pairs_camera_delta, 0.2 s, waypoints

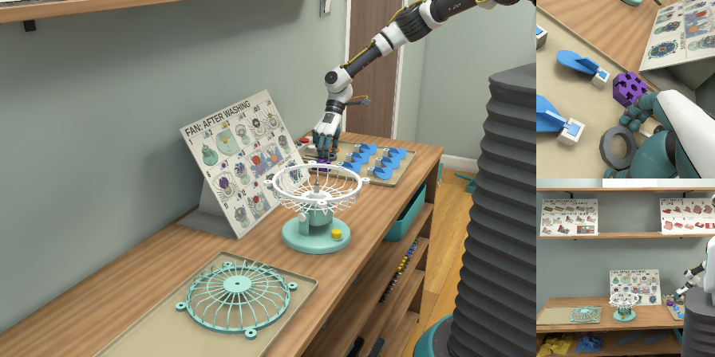R 206 -82 1654, 2 91 41, -53 36 -77, 57, tips 15 11 124, 24 82 125, 6 82 125, -10 40 66, -22 39 59. Base. Camera 627, -2 -91 -41

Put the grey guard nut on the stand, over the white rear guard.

position x=+0 y=+0 z=+0 grip=-8 thumb thumb_x=+0 thumb_y=+4 thumb_z=+0 index index_x=+0 index_y=-5 index_z=+0 middle middle_x=+0 middle_y=-5 middle_z=+0 ring ring_x=+0 ring_y=+0 ring_z=+0 little little_x=+0 little_y=+0 little_z=+0 | base forward=+0 left=+0 turn_left=+0.0
